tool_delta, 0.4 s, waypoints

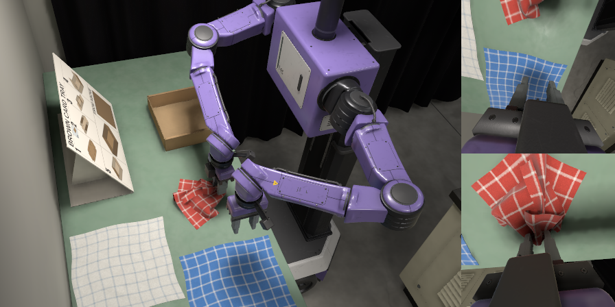R 40 1146 860, 0 100 -1, -40 0 92, 26. L 105 1054 662, 0 100 0, 95 0 32, 40. Base. Camera 1185, 5 75 66, 100 -7 0

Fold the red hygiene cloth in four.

R503516464500500477500 L500500499500499500500
